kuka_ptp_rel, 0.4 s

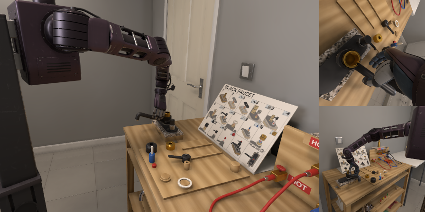R joints 83 2 -127 52 115 -76 155, 512 -20 109, -4 41 -91, -43 -83 -35, 36, tips 13 15 104, 17 64 105, 4 63 105, -10 64 103, -23 65 92. Torso joints 836. Base. Camera -127 -720 474, 64 70 -31, 74 -67 3

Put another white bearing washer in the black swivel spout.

PTP_REL {A1 7.76, A2 8.35, A3 -3.70, A4 17.52, A5 -2.77, A6 3.44, A7 3.03}
GRIP(57.9)
SET_thumb({thumb_x 0.0, thumb_y -10.3, thumb_z -0.1})
SET_index({index_x 0.0, index_y 11.1, index_z 0.0})
SET_middle({middle_x 0.0, middle_y 11.2, middle_z 0.1})
SET_ring({ring_x 0.0, ring_y 10.9, ring_z -1.0})
SET_little({little_x 0.1, little_y 9.3, little_z 0.1})
SET_torso({t1 -0.9})
